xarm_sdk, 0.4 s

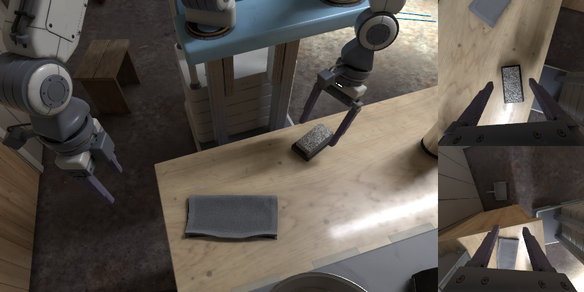R 647 -476 163, -1 0 -100, -95 32 1, 52. L 596 -15 66, 13 -32 -94, -93 -37 0, 80. Camera 952 -322 622, -57 10 -82, 28 96 -7
right.set_servo_cartesian([647.5, -475.8, 163.4, 179.7, -0.1, -108.4])
right.set_gripper_position(548)
left.set_servo_cartesian([595.7, -14.6, 66.0, -180.0, -20.1, -68.2])
left.set_gripper_position(850)

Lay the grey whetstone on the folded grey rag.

right.set_servo_cartesian([647.5, -476.1, 163.2, 179.7, -0.1, -108.4])
left.set_servo_cartesian([594.7, -14.2, 61.3, -180.0, -19.8, -68.2])
